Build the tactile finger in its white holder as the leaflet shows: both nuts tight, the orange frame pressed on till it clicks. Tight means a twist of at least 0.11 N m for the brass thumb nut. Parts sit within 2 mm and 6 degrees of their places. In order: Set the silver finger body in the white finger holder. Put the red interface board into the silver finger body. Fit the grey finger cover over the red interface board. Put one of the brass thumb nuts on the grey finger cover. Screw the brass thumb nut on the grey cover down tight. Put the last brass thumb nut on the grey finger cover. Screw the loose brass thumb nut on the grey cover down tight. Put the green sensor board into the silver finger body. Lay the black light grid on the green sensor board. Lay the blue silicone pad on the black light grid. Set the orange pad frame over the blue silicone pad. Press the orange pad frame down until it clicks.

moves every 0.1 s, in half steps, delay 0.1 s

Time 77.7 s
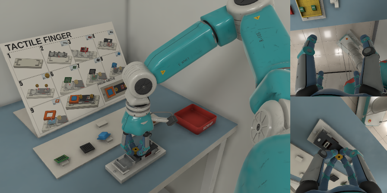C531 R496626383500600500422500438013t500489623i513500623m500516623r486500623e556535395 L448574277500600499514501599126t500573623i573500623m500427623r427500623e456534207

Ri485501492r515501492
Ri485502492r515502492
Rt500506497i488501494m500488494r511501494
Rt500502499i496500498m500496498r504500498
Rt500499500i501500500m500501500r499500500
Rt500498500i502500500m500502500r498500500
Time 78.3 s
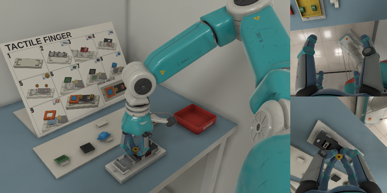C531 R495626383500600500420500440016t500487623i515500624m500516624r485500624e556536396 L447574277500600499514501599126t500573623i573500623m500427623r427500623e456534207

Rt500497500i503500500m500504500r497500500
Rt500496500i503500500m500505500r496500500
Rt500493499i506500499r495500500
Rt500495500i504500500m500502500
hold
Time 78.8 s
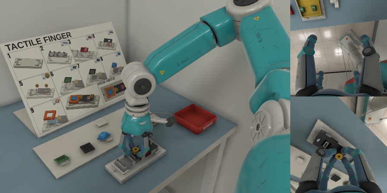C531 R495626383500600500420500440024t500483623i518500624m500520623r482500623e556536396 L447574277500600499514501599126t500573623i573500623m500427623r427500623e456534207

Ri501500500
R502494500500498500500
R502478502500496500500
R500462508500488500500
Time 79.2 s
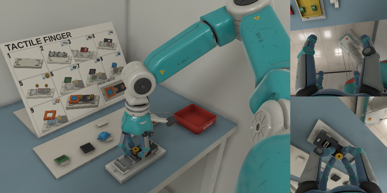C531 R495624383500600500421500439028t500480623i520500623m500521623r480500623e556534395 L447574277500600499514501599126t500573623i573500623m500427623r427500623e456534207

R502466532500456500500
R501480558500422500500
R501492572500406500500
R502496574500400500500
